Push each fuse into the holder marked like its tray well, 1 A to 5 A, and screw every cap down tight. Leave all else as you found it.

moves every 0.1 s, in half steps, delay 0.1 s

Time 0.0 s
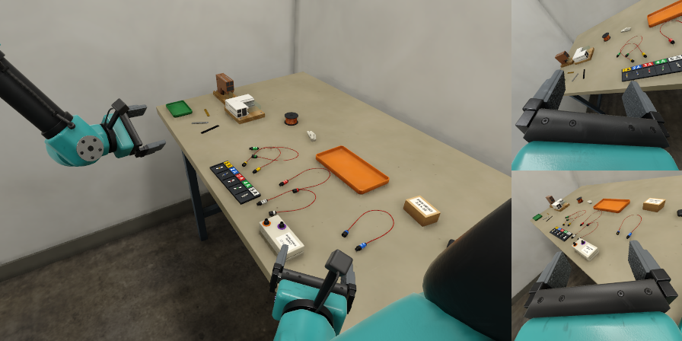C536 R519613340523518596596513474094 L430600439568519571547564439094

hold
R499498510503496498500 L508504502498500501500
R497496527510490497500 L519512505494498501500
R494494556518478495500 L540524510488494502500
R491490583526466490500 L561534514483490503500
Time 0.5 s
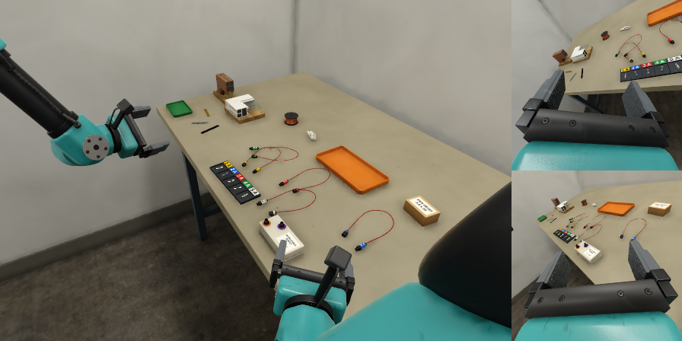C536 R519612344518513598597512480094 L433602440567521572547562437094

R489490603533458486500 L578544516479490503500
R488490614537452484500 L586550519473488501460
R486492618538448481500 L590552521471486498460
R486498618537448480460 L591552520470486496460
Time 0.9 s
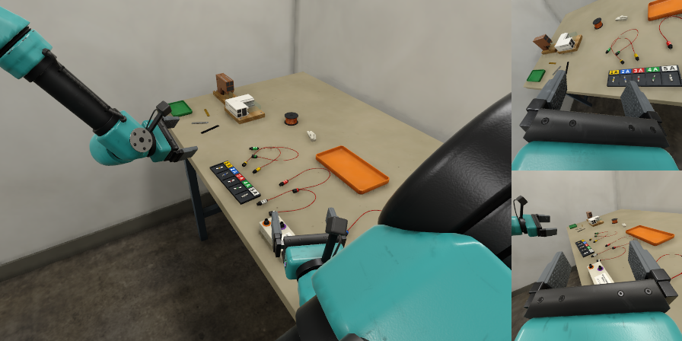C536 R516610367485487598599502516094 L450612444560535572552551432084

R485506616533448477460 L591552520469486494460
R486512615531448474460 L591552520468486492460
R487516608527452471460 L588548518471486489467
R489520603524456468462 L582546516472488486500
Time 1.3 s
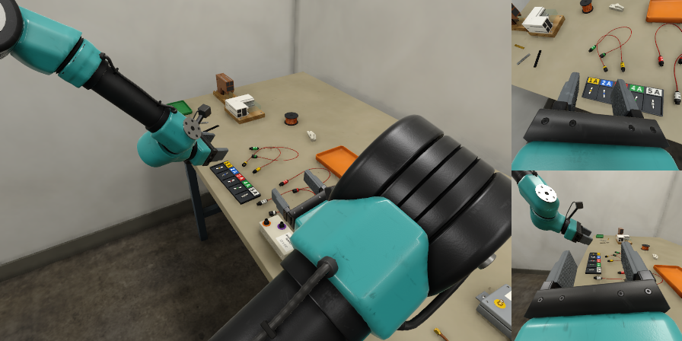C536 R512612396440471575580473554063 L473625449554549568564529429044

R491522594521462468500 L575540515473490485500
R491526587518466467500 L568536515476490486500
R494528584515470466500 L561532512478492485500
R494526576514476467500 L547526510482494487500
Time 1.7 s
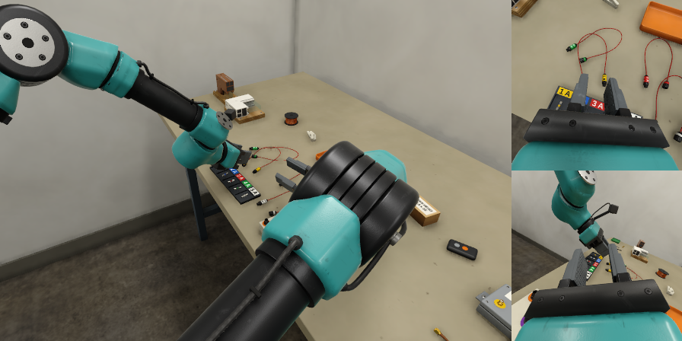C536 R510617413418479553556450566034 L487633452554555564571510430029

R495524569515482469500 L530516508489496492500
R498522563513484470500 L519510505494498494500
R499520551509488475500 L511506503
R498514538508492482500
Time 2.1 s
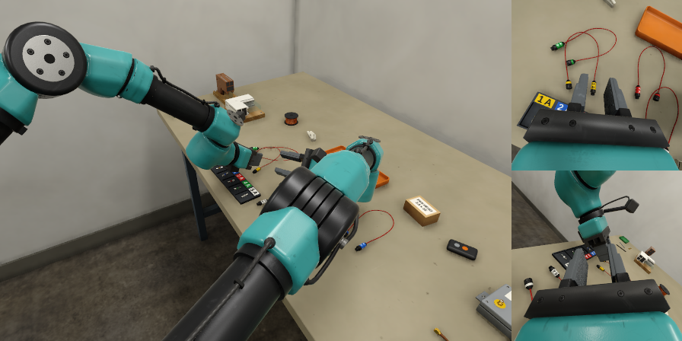C536 R509623428408495538531433568034 L494636453556556561573500432029

R500508521 L500498500498500501500
hold
R503498501502502499500
hold
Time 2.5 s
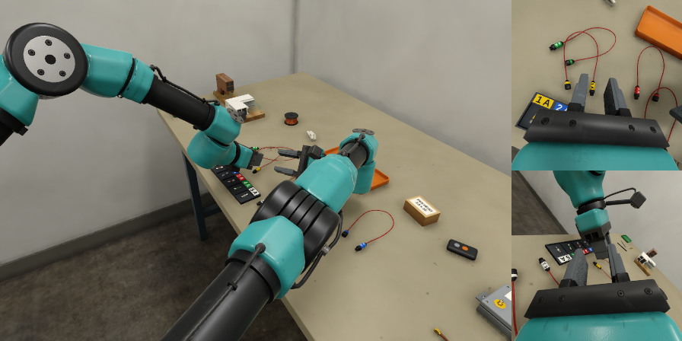C536 R509624431406500535525430566034 L494636453556557560573500432029

R500498500500500500500
hold
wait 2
L501506502500500500492
L502512503
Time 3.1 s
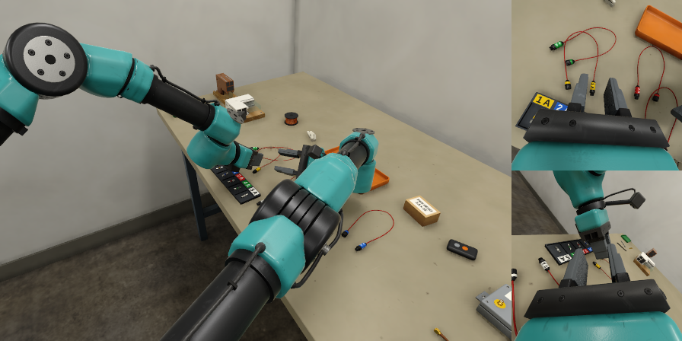C536 R509624431407500536525429566034 L494636453556557560573500432029

L503520505
L504524507
L504528507
L505528504
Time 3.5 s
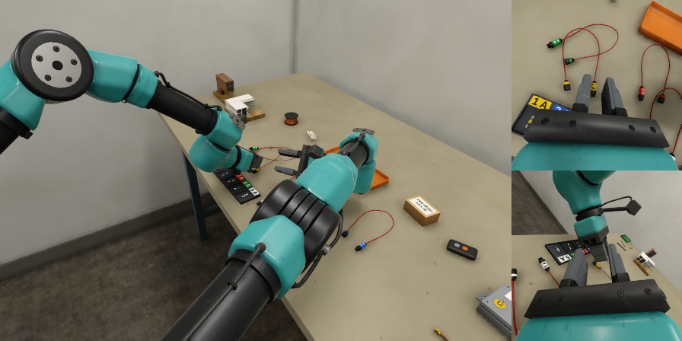C536 R509624431407500536525429566034 L494640454556557560573500432021

L502524503
L501520502
L500514500
L500508500
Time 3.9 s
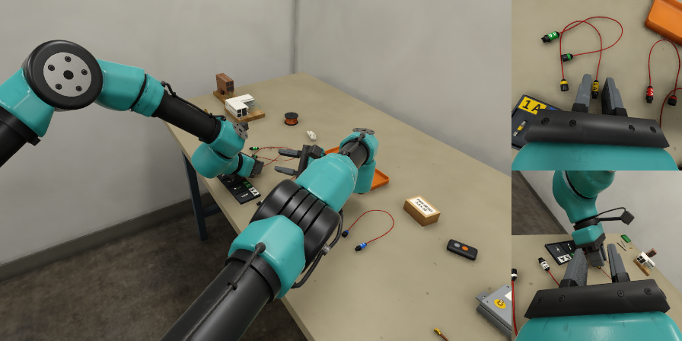C536 R509624431407500536525429566034 L495646455556557560573500432021

hold
hold
L500504500500500500479
hold
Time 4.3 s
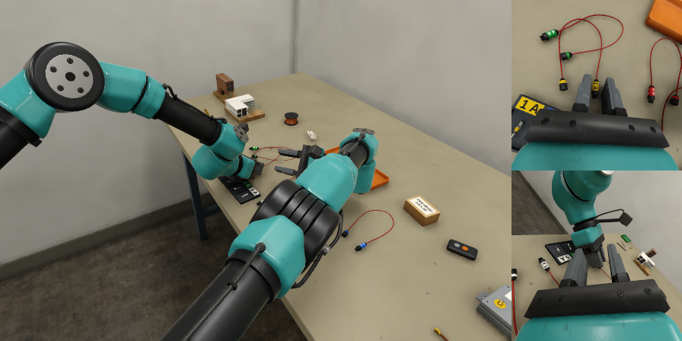C536 R509624431407500536525429566034 L495646455556557560573500432021

hold
hold
hold
hold
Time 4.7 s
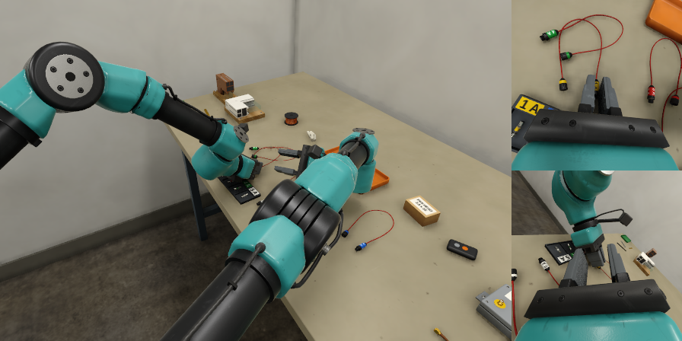C536 R509624431407500536525429566034 L495646455556557560573500432010

L500496500
L499486498501500502500
L500470496506508503500
L503462489513516507500
L504460479523528512500
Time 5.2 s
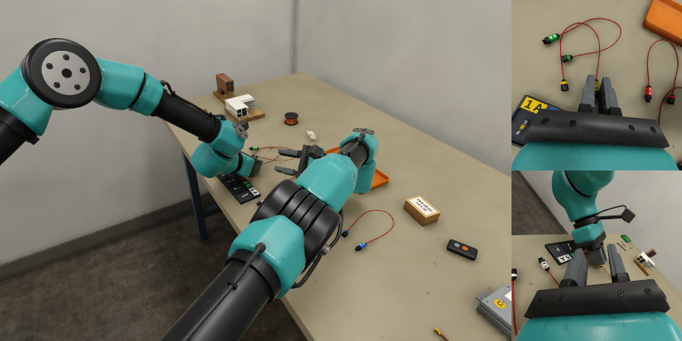C536 R509624431407500536525429566034 L495643454557556560572502430010

L507460471534540515500
L507464467539548517500
L509464463541552516500
L510464460539554513500
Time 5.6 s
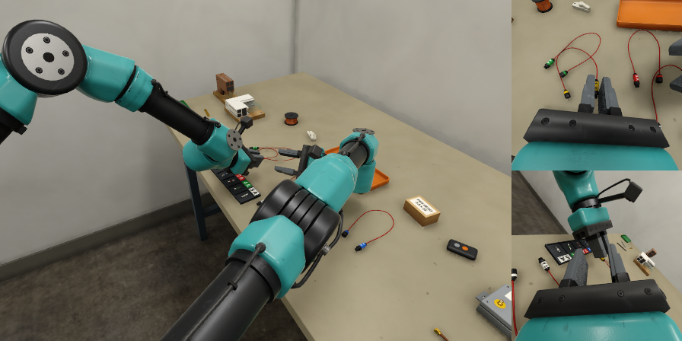C536 R509624431407500536525429566034 L496635449567550555548527416010

L510464460535556510500
L509466458533556507500
L508464457533558502500
L510468456530556500500
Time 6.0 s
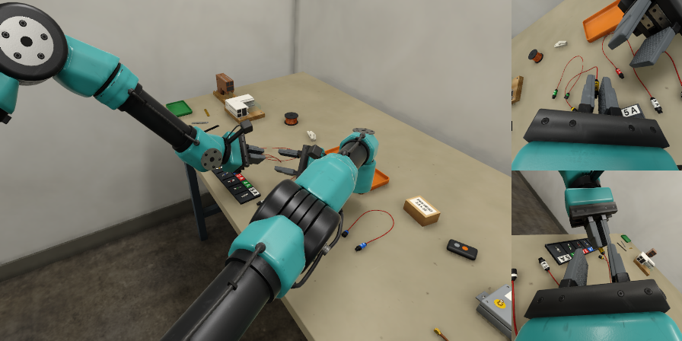C536 R509624431407500536525429566034 L498627440583543536508554416010

L511470457525554500500
L515478466519542501500
L519488476513526499500
L519496485506512499500
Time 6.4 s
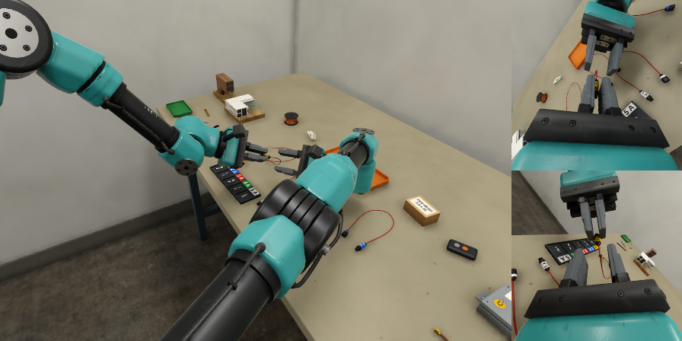C536 R509624431407500536525429566034 L501620431591540510478569431010

L515500494502504499500
L510500497
hold
hold
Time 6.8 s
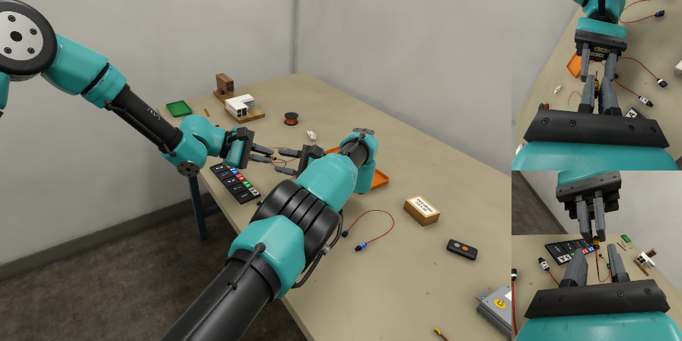C536 R509624431407500536525429566034 L504620428592539506475571434010

hold
hold
hold
hold
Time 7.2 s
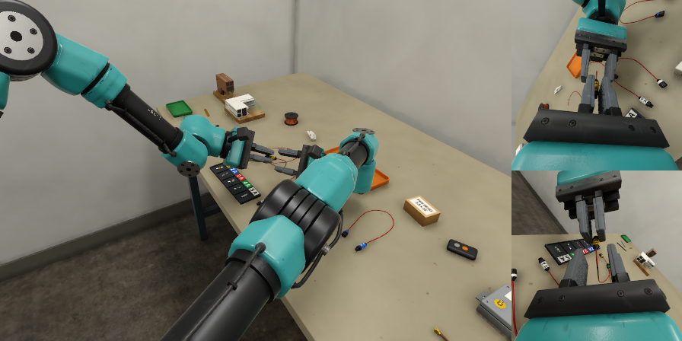C536 R509624431407500536525429566034 L505620428592539506475571434010

hold
hold
hold
hold
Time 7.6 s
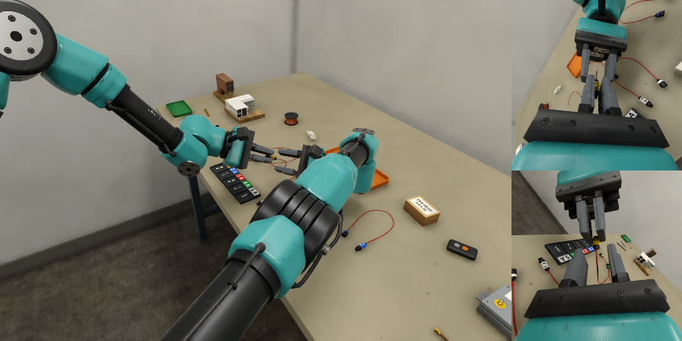C536 R509624431407500536525429566034 L505620428592539506475571434010

hold
hold
hold
hold
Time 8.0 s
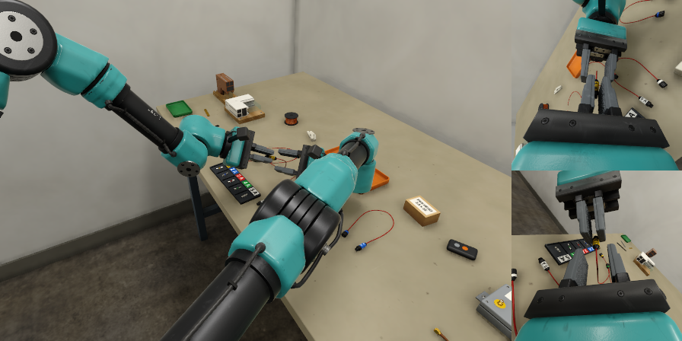C536 R509624431407500536525429566034 L505620428592539506475571434010

hold
hold
hold
hold
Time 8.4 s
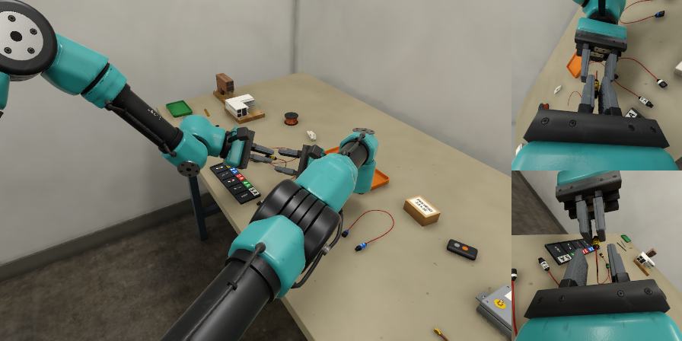C536 R509624431407500536525429566034 L505620428592539506475571434010

hold
hold
hold
hold
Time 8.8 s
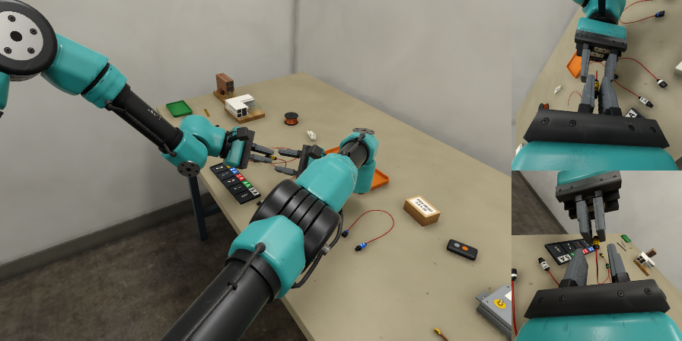C536 R509624431407500536525429566034 L505620428592539506475571434010

R498500501500500500487
R497500502500498500500
R493498504
R491498505499498498500
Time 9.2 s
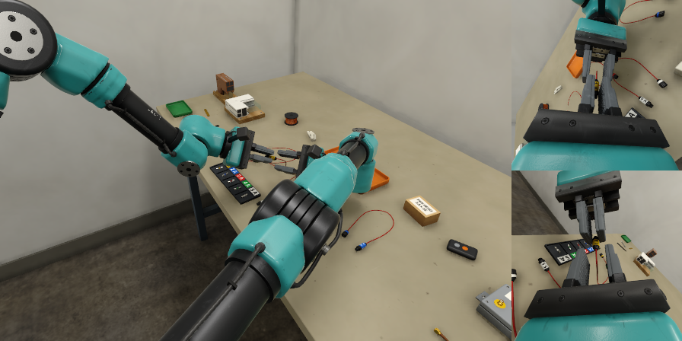C536 R509624432406500535525429566021 L505620428592539506475571434010

R490498503499498498500
R490500503500498500500
R492500502
hold
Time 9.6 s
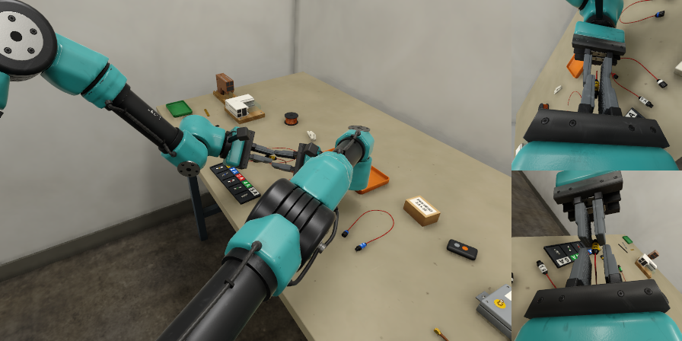C536 R506624432406501534523429567021 L505620428592539506475571434010

hold
R500500500500500500478
hold
hold
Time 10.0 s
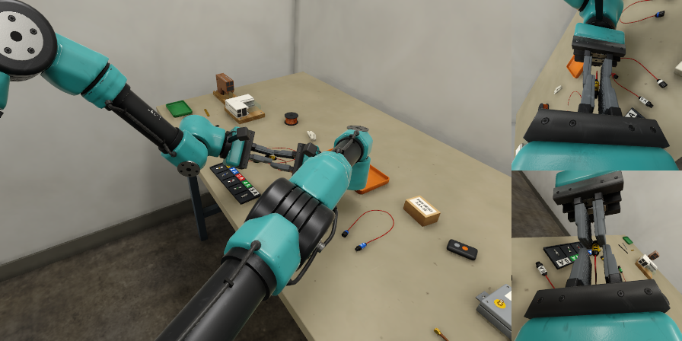C536 R506624432406501534523429567017 L505620428592539506475571434010

hold
hold
hold
hold
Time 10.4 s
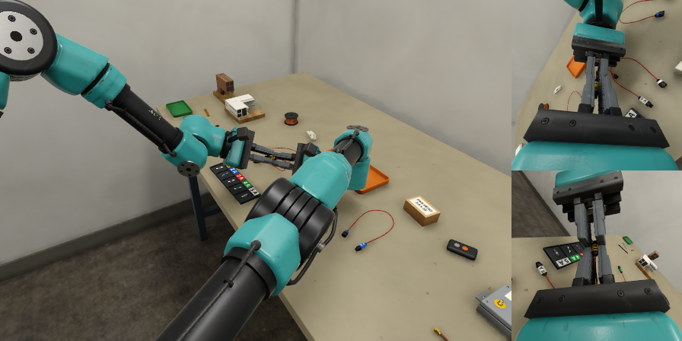C536 R506624432406501534523429567009 L505620428592539506475571434010

hold
hold
hold
hold
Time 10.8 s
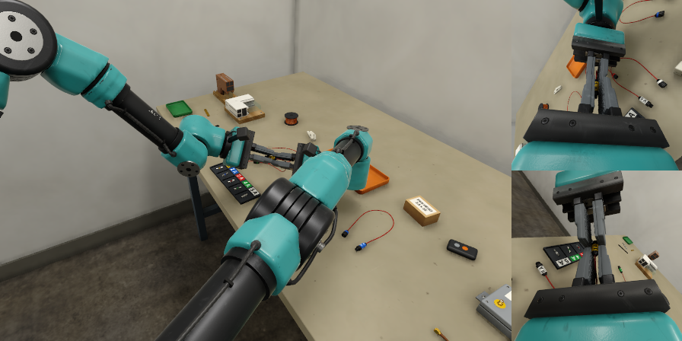C536 R506624432406501534523429567009 L505620428592539506475571434010

hold
hold
hold
hold
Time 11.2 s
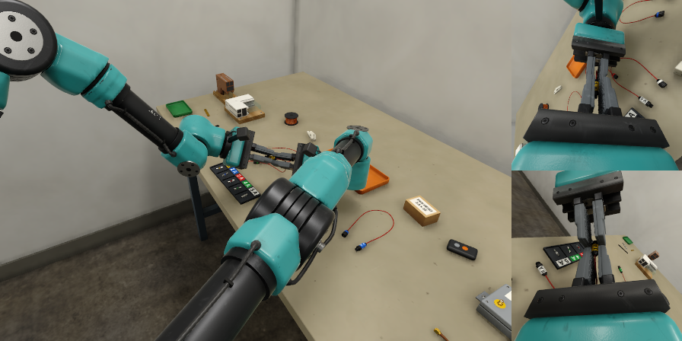C536 R506624432406501534523429567009 L505620428592539506475571434010

hold
hold
hold
hold
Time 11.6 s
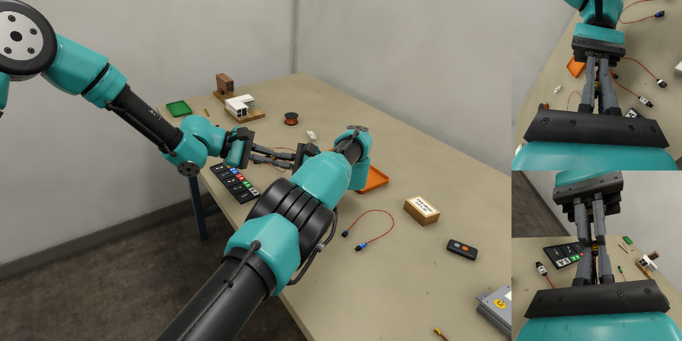C536 R506624432406501534523429567009 L505620428592539506475571434010

hold
hold
hold
hold
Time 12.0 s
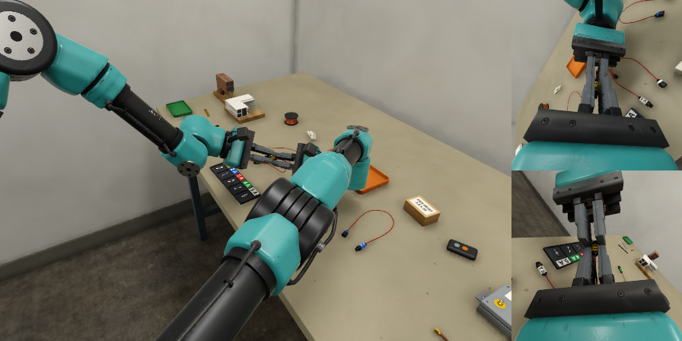C536 R506624432406501534523429567009 L505620428592539506475571434010

hold
hold
hold
hold
